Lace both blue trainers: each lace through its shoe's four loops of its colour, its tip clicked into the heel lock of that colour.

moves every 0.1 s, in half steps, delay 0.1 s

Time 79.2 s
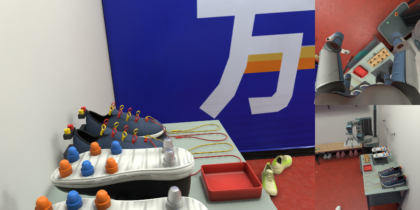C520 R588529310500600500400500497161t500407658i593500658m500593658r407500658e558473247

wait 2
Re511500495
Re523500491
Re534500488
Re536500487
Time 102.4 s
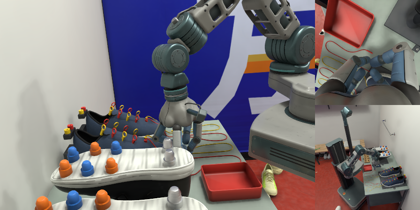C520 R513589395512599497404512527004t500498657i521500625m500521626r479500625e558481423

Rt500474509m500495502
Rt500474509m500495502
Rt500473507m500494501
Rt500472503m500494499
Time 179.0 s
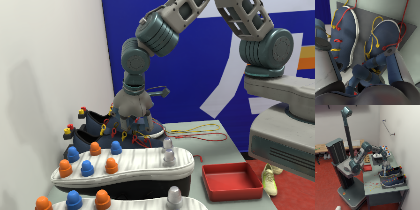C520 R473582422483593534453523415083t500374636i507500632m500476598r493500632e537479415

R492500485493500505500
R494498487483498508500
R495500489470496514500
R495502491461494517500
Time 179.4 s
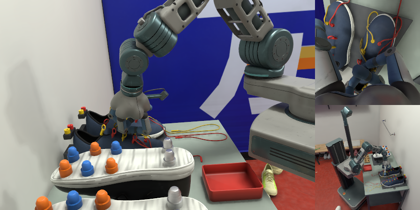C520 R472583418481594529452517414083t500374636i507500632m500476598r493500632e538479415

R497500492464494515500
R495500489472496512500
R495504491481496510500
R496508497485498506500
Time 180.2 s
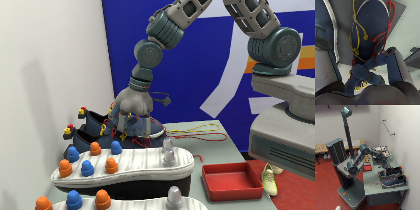C520 R470585415466594498457483411083t500374636i507500631m500476598r493500632e545476428

hold
Rr501500500
hold
Ri504500503r500500499
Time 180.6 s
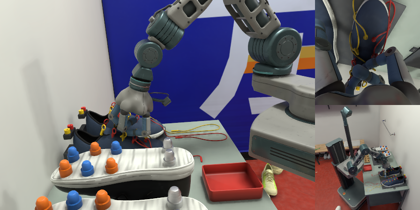C520 R470585415466594498457482411083t500374636i507500631m500476598r492500632e545476429

Ri502500500r500500499
Ri503500502r500500501
Ri504500503r500500501
hold
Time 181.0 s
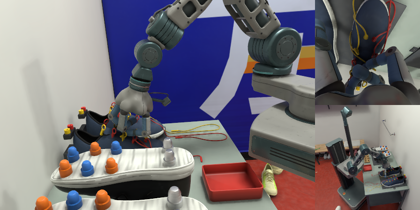C520 R469585415466594498457482411083t500374636i507500631m500476598r493500631e545476429

hold
Ri504500503
hold
Ri504500503
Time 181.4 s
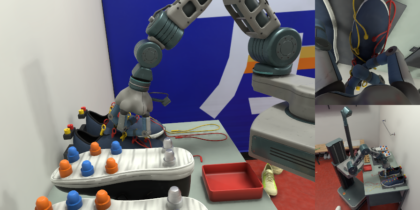C520 R469585415466594498457482411083t500374636i509500631m500476598r493500632e545476429

Ri504500503
hold
hold
hold
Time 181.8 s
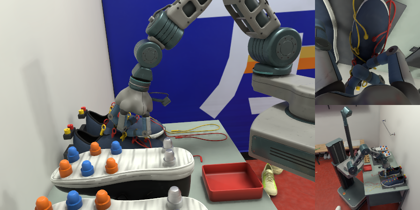C520 R469585415466594498457482412083t500374636i510500632m500476598r492500632e545476429

hold
Ri510500507
R500502502
R499498504i510500507
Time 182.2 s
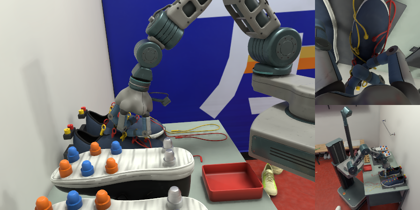C520 R469584415466594498457482412083t500374636i511500632m500476598r493500632e545476429

R503492504i511500507
R510480501505502505500i511500507
R519470496513506512500i511500506
R524462483525512527500i512500506
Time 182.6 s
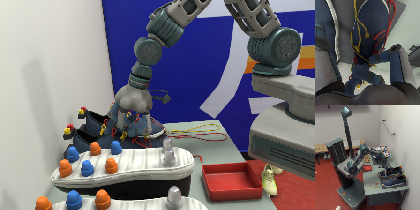C520 R470582416465594499457483411083t500374636i520500638m500476598r492500632e547475429

R528462471535516539500i512500505
R525470463542518546500i512500505
R517480460546518548500i512500504e505532384
R507488465537514539500i509500504
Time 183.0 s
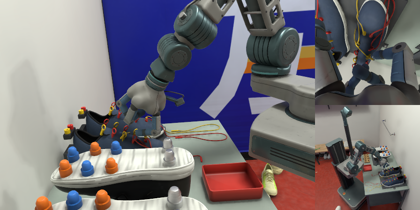C520 R475575411445580523451491413083t500374636i534500645m500476598r492500632e555472417

R503496474527508528500i506500503
R500500488514504514500i504500503
Ri503500503
Ri503500503
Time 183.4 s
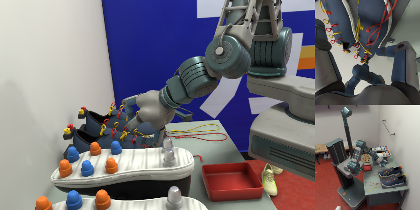C520 R475573406432561541447497415083t500374636i543500649m500476598r492500632e553479400

Ri504500503
Rt500517514i488500491m500510511r490500495
Rt500558531i477500477m500535524r487500492
Rt500599527m500538523
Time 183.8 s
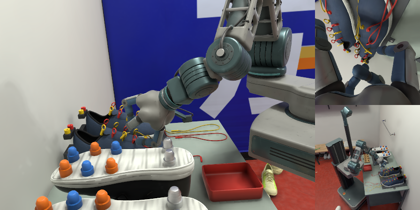C520 R475573406432560541447497416082t500377639i544500651m500478600r491500631e553480399

Rt500603507m500530516
Rt500563495m500514505
Rt500526493i497500495m500506501r499500500
Rt500512495i497500495m500506501
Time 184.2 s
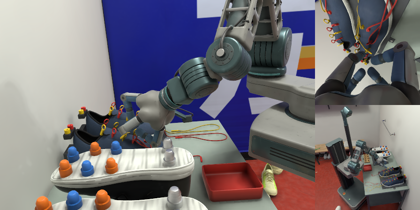C520 R475573406432560541447497416008t500488663i523500629m500514623r480500624e553480399

Ri498500496
Rm500504501
Rt500492501m500495502
Rt500492501m500495502
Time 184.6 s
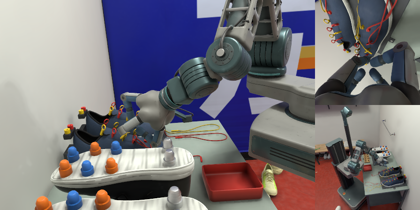C520 R475573406432560541447497416002t500499658i521500625m500520624r480500624e553480399

Rt500492500m500495502
Rt500475508m500495502
Rt500473508m500495501
Rt500473507m500495501
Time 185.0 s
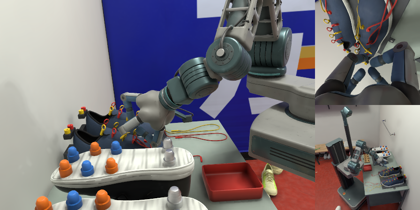C520 R475573406432560541447497416010t500486661i521500625m500514627r480500624e553480399

Rt500472503m500494500
Rt500472501m500494499
Rt500472498m500493497
Rt500475496m500493496
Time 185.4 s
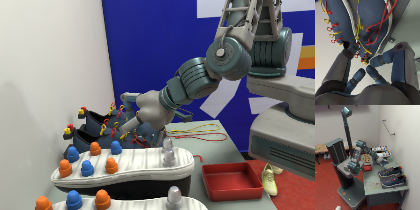C520 R475573406432560541447497416041t500447669i521500625m500508627r480500624e553480399

Rt500477495m500493496
Rt500478493m500493495
Rt500482493m500493495
Rt500492496m500494500
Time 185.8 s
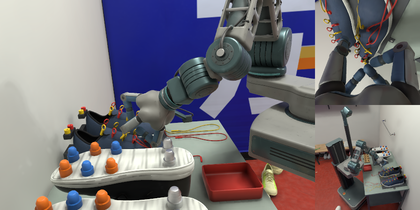C520 R475573406432560541447497416064t500416663i521500625m500499623r480500624e553480399

Rt500486492m500494495
Rt500481489m500494494
Rt500479488m500494492
Rt500480486m500494493
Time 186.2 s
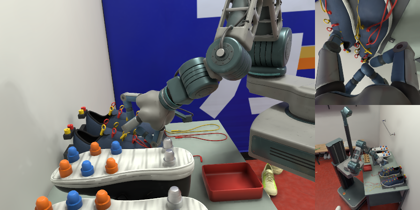C520 R475573406432560541447497416075t500398653i521500625m500492618r480500624e553480399

Rt500485488m500494494
Rt500489490m500495494
Rm500495494
Rm500495493
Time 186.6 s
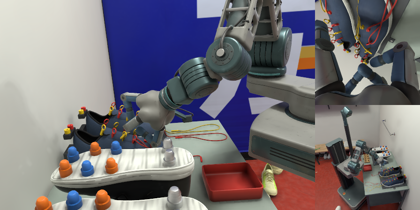C520 R475573406432560541447497416090t500376638i521500625m500485610r480500624e553480399

Rm500495494
Rm500495493
Rm500496494
hold
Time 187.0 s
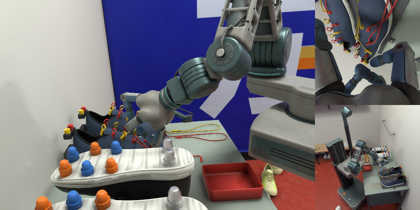C520 R475573406432560541447497416087t500374636i521500625m500479603r480500624e553480399

hold
R498504502500498500500
R494508503502496500500
R489516507504494501500
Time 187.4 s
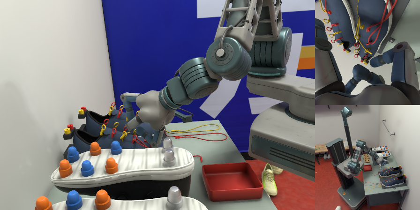C520 R475573406431560541447497415084t500374636i521500625m500477599r480500624e553480399

R483520508504492501500
R481524510504490501500
R481526510504490501500
R481524508504490501500
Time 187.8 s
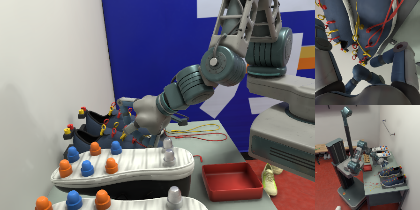C520 R472577408429559539452500412084t500374635i521500625m500477599r480500624e550483398

R481522510504490501500
R483520510504492501500
R485518508502494500500
R485514506
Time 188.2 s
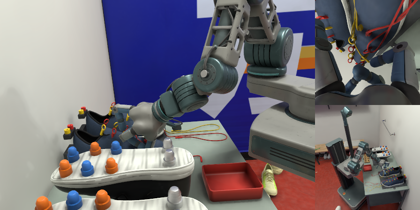C520 R467582410426558536458502409084t500374635i521500625m500477599r480500624e546486398

R487510504
R491506505
R496504501
hold
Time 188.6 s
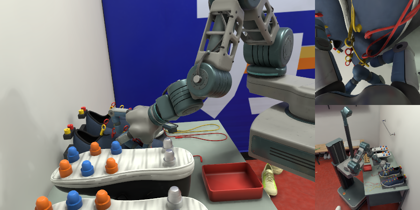C520 R465584411426558535459502409084t500374635i521500625m500477599r480500624e544488398

hold
hold
Ri495500502r505500502
hold
Ri495500502r505500502
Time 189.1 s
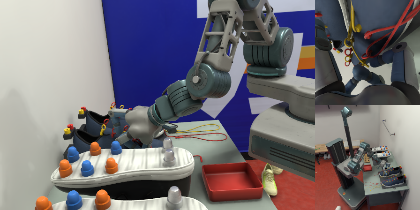C520 R464585411426558535459502409084t500374635i519500626m500477599r482500625e543488398

Ri495500502r505500502
Ri495500502r505500502
Ri495500501r505500501
Ri494500500r506500500
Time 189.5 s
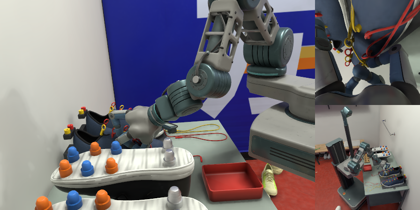C520 R464585411426558535459502409084t500374635i513500628m500477599r487500628e543488398

Ri494500498r506500499
Ri493500498r507500498
Ri493500497r507500496
Ri493500496r507500495
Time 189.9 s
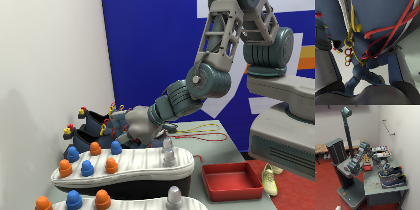C520 R464585411426558535459502409084t500374635i508500629m500477599r492500629e543488398

Ri493500494
hold
R498500498
R497498496
R494494487
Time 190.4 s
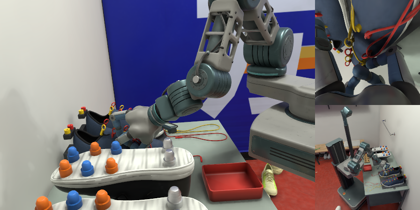C520 R464585410426558535459502409084t500374635i508500629m500477599r492500629e543488398

R492490481
R497482475500500498500
R506472473498500498500
R526454471493498495500
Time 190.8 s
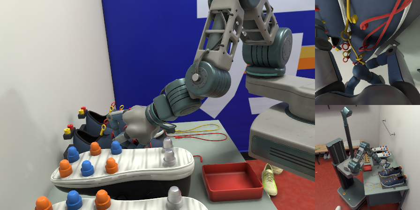C520 R463582407426558535459503409084t500374635i508500629m500477599r492500629e544487397

R544438470489498491500
R560424472486496486500
R570418471484496484500
R574416471482496482500
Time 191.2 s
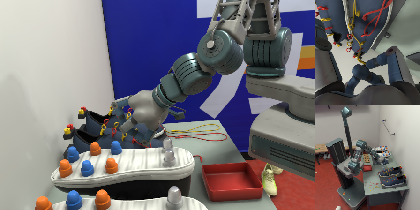C520 R472570400429565529461498408084t500374635i508500629m500477599r492500629e554475404

R574416471480494481500
R574414471480494481500
R576414472482494482500
R576414472483494480500
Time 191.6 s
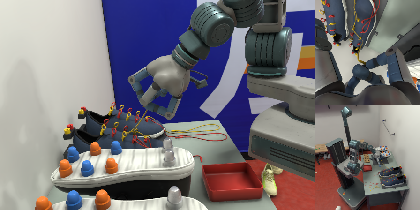C520 R488552394437576516464490407084t500374635i508500629m500477599r492500629e571464421

R574414471483492480500
R575414469483492480500
R575418469482492482500e536498547
R570430475485492480500
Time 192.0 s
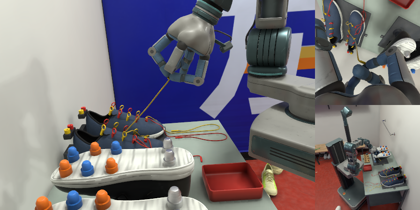C520 R504534388448585503467483407084t500374635i508500629m500477599r492500629e581461436

R565450484488490480500
R546500502494490481500
R530550520501490480500
R519588537505492480500
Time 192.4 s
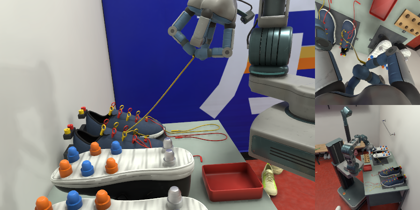C520 R518525384459591493471480406084t500374635i508500629m500477599r492500629e587461444

R512608544507492481500
R512616546509492481500
R512616548509492481500
R514614550508492483500
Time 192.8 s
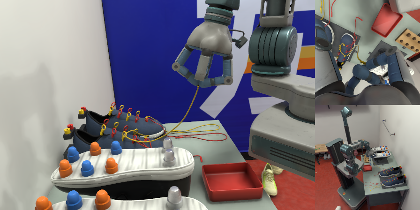C520 R521547393473596496474489404084t500374635i508500629m500477599r492500629e588461442

R515610554510492483500
R522602561510492483500
R531594571510494483500e469512476
R538588580510494483500e474518482
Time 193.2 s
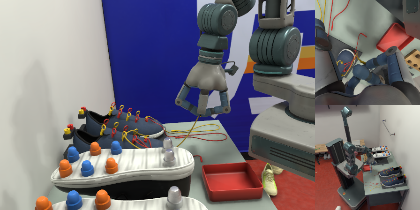C520 R525571405486599502479499402084t500374635i508500629m500477599r492500629e581461435

R540584582510494483500e468524486
R534580575510496485500e463528489
R530578564510496487500e455530490
R521572541507498493500
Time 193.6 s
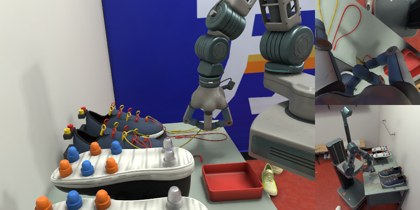C520 R533590422498600509484508402084t500374635i508500629m500477599r492500629e574466431

R508564517504500497500
R500556500502500498500
R497548492
R497536492
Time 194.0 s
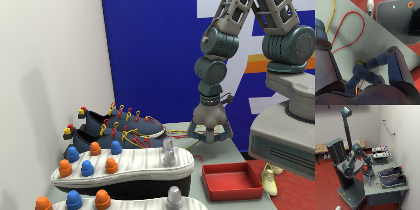C520 R536604427502599512485512402084t500374635i508500629m500477599r492500629e562473428

R497524494
R499512496
hold
hold
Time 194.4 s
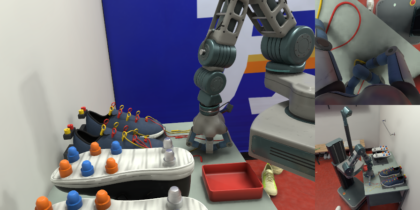C520 R535610426502599512485512402084t500374635i508500629m500477599r492500629e557477425

hold
Ri504500505r500500499
Ri508500504r500500499
Ri506500500r500500501
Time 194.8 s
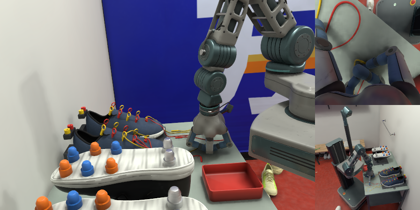C520 R535610426502599512485512402084t500374635i509500631m500477599r492500629e557477425

Ri510500507r500500501
Ri511500507
Ri511500507
Ri511500507
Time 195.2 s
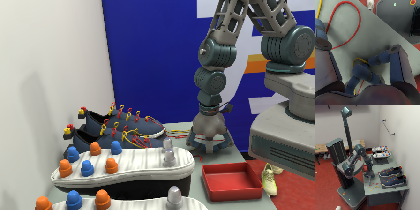C520 R535609426502599512485512402084t500374635i516500634m500477599r492500630e557477425

Ri511500506
Ri511500506
Ri511500506
Ri511500506
Ri511500506
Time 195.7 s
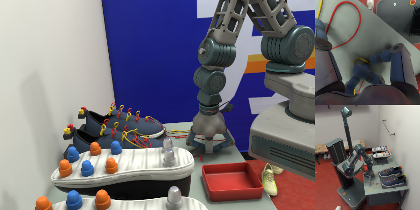C520 R535609426502599512485512402084t500374635i521500635m500477599r492500630e558477426

R504504501i511500506
R504498501i511500506
R504488503i511500506
R501472506500496500500i512500505
R501458508i512500505
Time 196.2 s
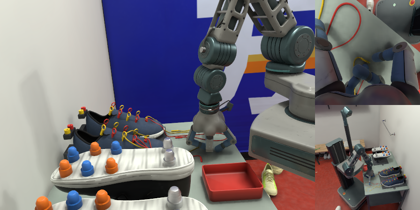C520 R535608426502599512485512402084t500374635i530500639m500477599r492500630e559476426

R501460510500496500500i512500504
R501470508500496500500i505500503
R499484506i501500503
Ri499500503
